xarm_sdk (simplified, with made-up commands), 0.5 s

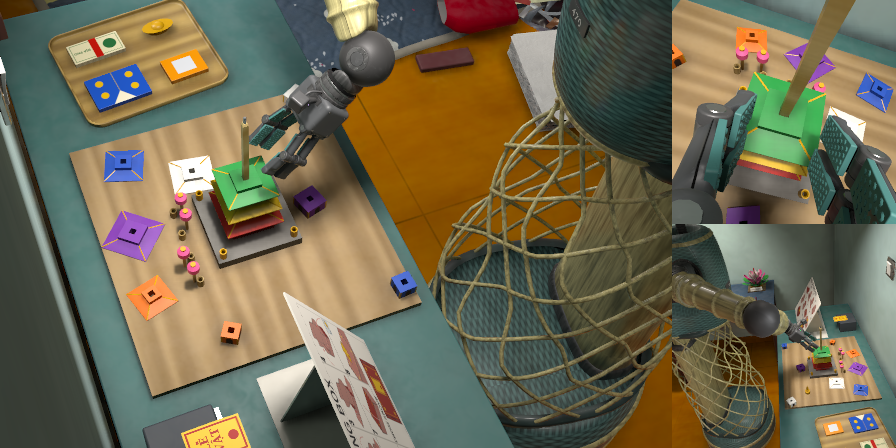R 622 -81 192, 67 13 -73, 18 -98 -1, 54. Camera 821 884 1478, -18 -52 -83, -97 22 7
arm.set_servo_cartesian([622.5, -80.7, 192.3, -179.3, -43.4, 10.1])
arm.set_gripper_position(410)

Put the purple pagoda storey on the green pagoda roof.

arm.set_servo_cartesian([566.2, -85.2, 120.3, -179.9, -43.0, 21.9])
arm.set_gripper_position(464)
